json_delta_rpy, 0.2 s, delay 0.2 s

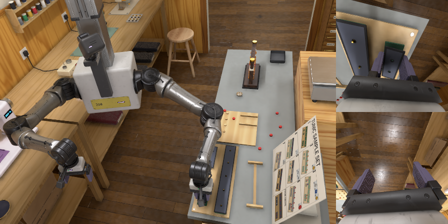R 576 -72 237, 0 0 -100, 0 -100 0, 94. L 582 441 42, 1 3 -100, -27 -96 -3, 39. Base. Camera 1348 426 1243, -74 -8 -66, 1 99 -12

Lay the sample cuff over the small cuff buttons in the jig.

{"left": {"position": {"x": 0.1, "y": 0.1, "z": -4.3}, "grip": 0.36}}
